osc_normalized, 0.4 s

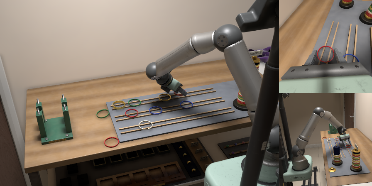R 530 144 45, 24 -66 -71, -94 -34 -1, 59. Camera -667 688 856, 81 -23 -53, -29 -96 -2

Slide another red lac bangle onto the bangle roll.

[-0.190, -0.289, 0.365, -0.006, 0.006, -0.099, 0.02]
